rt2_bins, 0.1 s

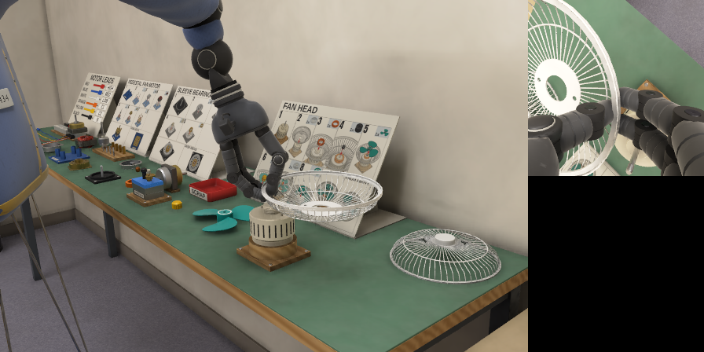R 708 -297 180, 34 -14 -93, -86 35 -36, 0, tips 0 -9 175, 15 8 177, -15 8 177. Base. Camera 619 -1265 490, 8 96 -28, 99 -10 -4

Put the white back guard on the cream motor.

0 123 142 138 128 127 116 255 128 128 128 128 128 128 128 128 128 128 128 128
